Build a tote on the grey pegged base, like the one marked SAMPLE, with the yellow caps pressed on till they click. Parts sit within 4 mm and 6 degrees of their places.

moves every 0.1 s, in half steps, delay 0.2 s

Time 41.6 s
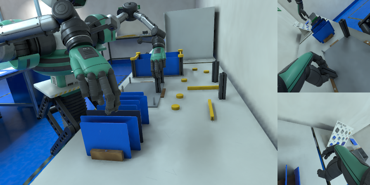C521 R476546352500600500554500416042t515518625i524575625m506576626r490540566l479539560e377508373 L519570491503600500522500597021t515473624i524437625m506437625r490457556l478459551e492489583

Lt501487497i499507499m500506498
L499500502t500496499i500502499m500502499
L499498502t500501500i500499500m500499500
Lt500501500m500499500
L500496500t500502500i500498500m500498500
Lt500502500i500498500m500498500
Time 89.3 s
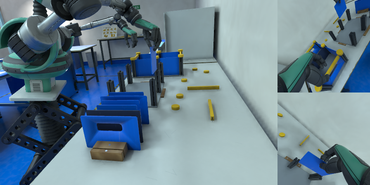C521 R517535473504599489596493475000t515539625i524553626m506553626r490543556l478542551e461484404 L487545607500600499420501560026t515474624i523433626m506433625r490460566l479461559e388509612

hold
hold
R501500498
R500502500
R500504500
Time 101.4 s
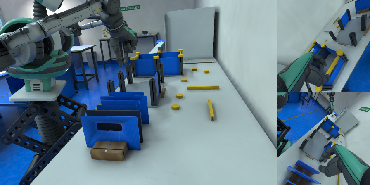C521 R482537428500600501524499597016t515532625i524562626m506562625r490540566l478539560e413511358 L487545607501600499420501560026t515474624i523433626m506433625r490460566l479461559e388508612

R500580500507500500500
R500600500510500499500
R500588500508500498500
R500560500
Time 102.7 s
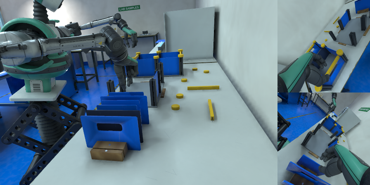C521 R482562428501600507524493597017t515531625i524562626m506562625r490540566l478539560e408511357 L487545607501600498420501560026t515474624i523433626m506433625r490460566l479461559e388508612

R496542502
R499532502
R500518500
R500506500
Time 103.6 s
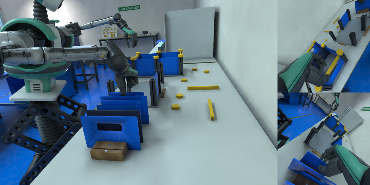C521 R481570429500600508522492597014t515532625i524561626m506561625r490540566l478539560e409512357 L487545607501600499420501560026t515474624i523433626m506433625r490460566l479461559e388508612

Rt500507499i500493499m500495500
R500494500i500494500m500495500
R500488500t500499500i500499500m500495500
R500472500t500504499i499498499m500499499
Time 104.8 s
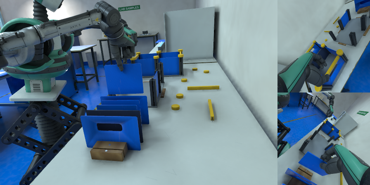C521 R482536430501600508524492597000t515540624i524553625m506554625r491540561l480539555e411511358 L487545607501600499420501560026t515474624i523433626m506433625r490460566l479461559e388508612

R550450595498552499500e597506525
R559474615499562497500r499501498l500501498
R563488624498566496500
R563496629498568496500
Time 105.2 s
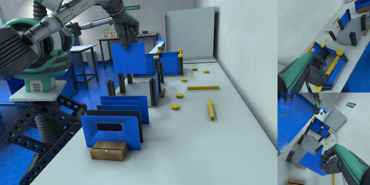C521 R491524447504600505554494584000t515540624i524553625m506554625r491540558l479540553e430512363 L487545607501600499420501560026t515474624i523433626m506433625r490460566l479461559e388508612

R565498630498568496500r500501499l500501499
R566500628498568496500
R566500628496568495500e605460644
R566500628495568497500r500501499l500501499e585452661
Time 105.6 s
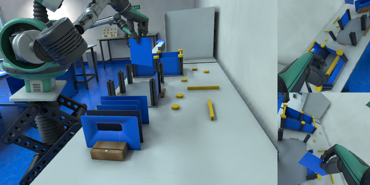C521 R504523473506600501586495551000t515540624i524553625m506554625r490541557l478541552e457509384 L487545607501600499420501560026t515474624i523433626m506433625r490460566l479461559e388508612

R566500628495568497500e565450676
R563504624495566497500
R563508617495562497500
R550522595497552498500
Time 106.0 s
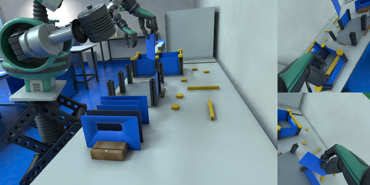C521 R517523499506600494600495506000t515540624i524553625m506554625r490542556l478542551e470500419 L487545607500600499420501560026t515474624i523433626m506433625r490460566l479461559e388508612

R533544562498536499500
R519554530498520499500
R509548508
R503532499
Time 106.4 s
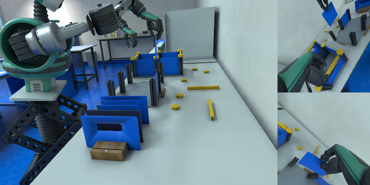C521 R524530513504600491598494479000t515540624i524553625m506554625r490542556l478542551e470500443 L487545607501600498420501560026t515474624i523433626m506433625r490460566l479461559e388508612

hold
hold
R499500502
hold
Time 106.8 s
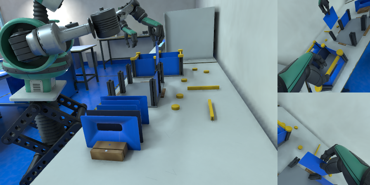C521 R524534513504599491597494478000t515540624i524553625m506554625r490542556l478542551e471502443 L487545607501600499420501560026t515474624i523433626m506433625r490460566l479461559e388508612

hold
hold
R502502501498504496500
R505504503497508493500
R505504503499508495500
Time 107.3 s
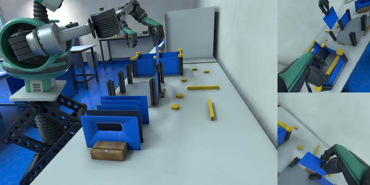C521 R525534513505599490597493478000t515540624i524553625m506554625r490542556l478542551e470502443 L487545607501600499420501560026t515474624i523433626m506433625r490460566l479461559e388508612

R503500499499504497500
hold
hold
hold
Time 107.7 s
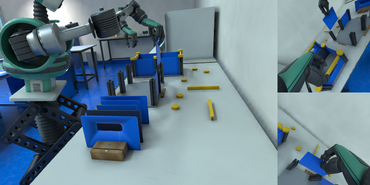C521 R525534514507599489596490474000t515540624i524553625m506554625r490542556l478542551e470502445 L487545607501600498420501560026t515474624i523433626m506433625r490460566l479461559e388508612

hold
R499502502
R497504501
R498506499
R498506499
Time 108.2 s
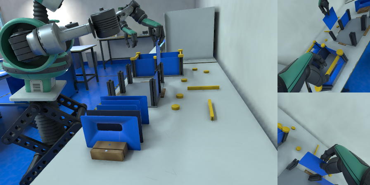C521 R525535514507599489596490475000t515540624i524553625m506554625r490542556l478542551e470502445 L487545607501600498420501560026t515474624i523433626m506433625r490460566l479461559e388508612

R500508500
R500510500
R500510500
R500510500
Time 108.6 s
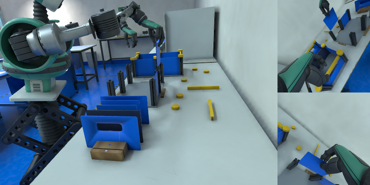C521 R525537514507599489596490474000t515540624i524553625m506554625r490542556l478542551e470503444 L487545607501600498420501560026t515474624i523433626m506433625r490460566l479461559e388508612

R500510500
R500510500
R501506503
R500504504
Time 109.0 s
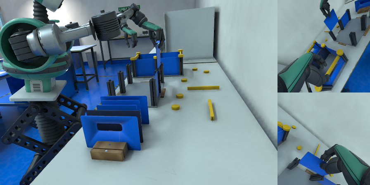C521 R525539514507599489596490474000t515540624i524553625m506554625r490542556l478542551e471505444 L487545607501600498420501560026t515474624i523433626m506433625r490460566l479461559e388508612

R498502499503500499500e501498494
R497504493507500500500e503498479
R497508486511500497500
R497510486511500497500
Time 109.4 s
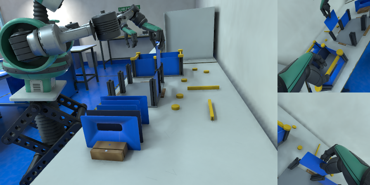C521 R525540514507599491596491474000t515540624i524553625m506554625r490542556l478542551e471505443 L487545607500600498420501560026t515474624i523433626m506433625r490460566l479461559e388509612

R497506489
hold
R500500500
hold
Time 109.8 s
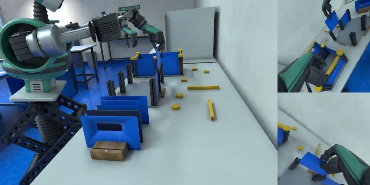C521 R525541512509600496596491474000t515540624i524553625m506554625r490542556l478542551e472506438 L487545607501600499420501560026t515474624i523433626m506433625r490460566l479461559e388509612

hold
hold
R500512500
R500528500502500501500
R500548500
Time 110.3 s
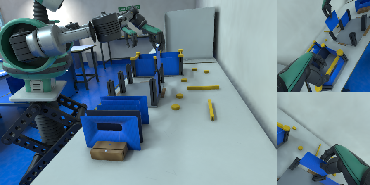C521 R525542512509600496596491474000t515540624i524553625m506554625r490542556l478542551e472506438 L487545607501600499420501560026t515474624i523433626m506433625r490460566l479461559e388509612

R501562498502500501500
R501574498
R501578498e500532496
R498574499
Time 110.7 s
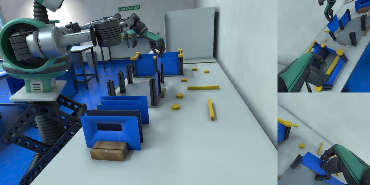C521 R525554512508600497596492474000t515540624i524553625m506554625r490542556l478542551e472513437 L487545607501600498420501560026t515474624i523433626m506433625r490460566l479461559e388509612

R498562499
R498544499
R500526500
hold
